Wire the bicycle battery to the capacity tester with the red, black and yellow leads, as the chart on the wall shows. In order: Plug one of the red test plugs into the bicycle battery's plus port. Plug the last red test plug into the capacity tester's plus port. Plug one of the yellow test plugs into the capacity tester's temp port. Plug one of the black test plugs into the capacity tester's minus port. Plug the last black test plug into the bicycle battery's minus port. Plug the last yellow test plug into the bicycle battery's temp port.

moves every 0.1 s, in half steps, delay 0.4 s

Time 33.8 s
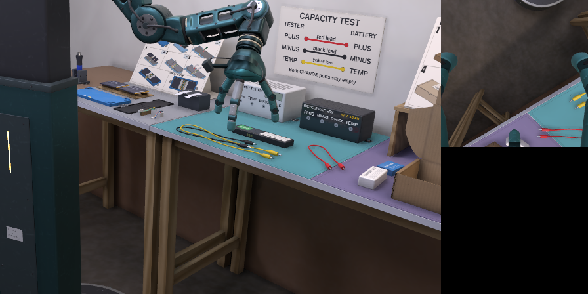C519 R519582548500600500531500595148t500416653i573542653m427542653e461535578

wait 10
B500500498
B500500492
B500500483
B500500474
R500500498 B500500466
B500500459
B500500452
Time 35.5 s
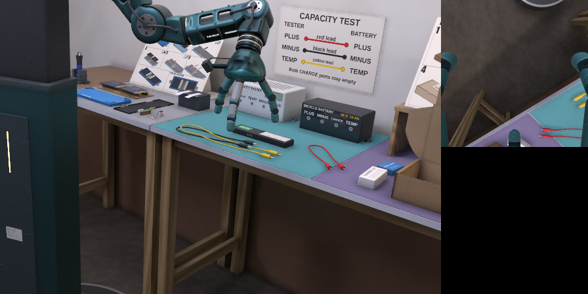C519 R519582545500600500533500594148t500416653i573542653m427542653e461535577

B500500445
R498500498 B500500439
B500500433
B500500429
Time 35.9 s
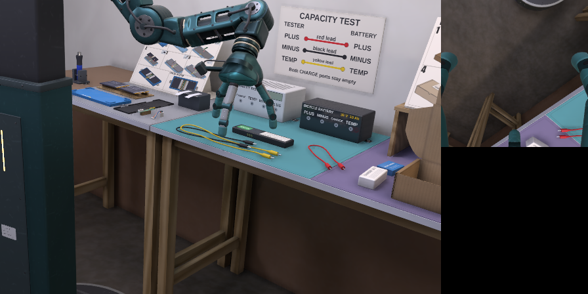C519 R515582533500600500542500591148t500416653i573542653m427542653e461535572

B500500424
B500500421
B500500418
B500500417
